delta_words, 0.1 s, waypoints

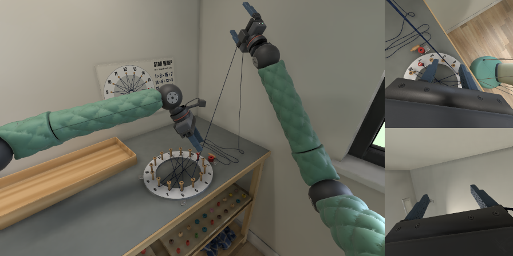R 184 -34 834, -35 -58 74, -25 82 52, 100. L 27 380 586, 50 87 -4, -9 0 -100, 50. Base. Head -6 27. Camera 550, 0 47 88, 100 0 0

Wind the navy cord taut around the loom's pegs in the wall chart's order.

R right 5 up 15 away 9 tipaway 0 close 1 L right 37 up 92 away 57 tipaway 0 B500500500 E496500
